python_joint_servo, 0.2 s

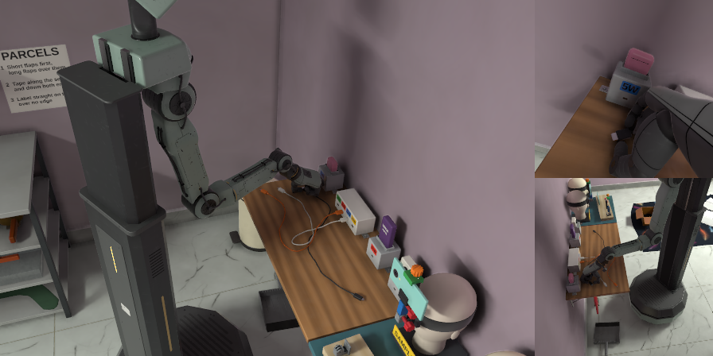R joints 9 4 93 -9 -58 38, 635 -83 -2, 18 19 -97, 77 -64 2, 17, tips 22 31 129, 23 82 130, 8 53 90, -13 48 80. Torso joints 672. Base. Camera -644 -1002 1244, 60 53 -60, 67 -74 2
arm.servo_j([0.152, 0.077, 1.627, -0.163, -1.013, 0.663])
arm.gripper.move(0.017)
arm.move_thumb(0.022, 0.031, 0.129)
arm.move_index(0.023, 0.082, 0.130)
arm.move_middle(0.008, 0.053, 0.090)
arm.move_ring(-0.013, 0.048, 0.080)
torso.move(0.672)
base.move(0.000, 0.000, 0.000)

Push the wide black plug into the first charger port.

arm.servo_j([0.150, 0.077, 1.622, -0.168, -1.008, 0.671])
arm.gripper.move(0.014)
arm.move_thumb(0.022, 0.034, 0.129)
arm.move_index(0.023, 0.078, 0.130)
